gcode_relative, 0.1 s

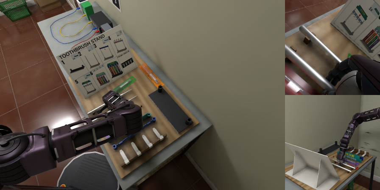R 431 -169 40, -17 -19 -97, 62 74 -25, 16, tips 13 25 104, 20 52 106, 5 54 105, -8 34 56, -18 33 51. Base. Camera 96 -491 893, 49 17 -86, 28 -96 -4

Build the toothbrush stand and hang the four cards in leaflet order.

G91 G1 X0.0 Y0.0 Z0.0 A0.0 B0.0 C0.0 S10.4
M100 (index) 0.1 2.2 0.2
M100 (middle) 0.0 -1.3 0.1
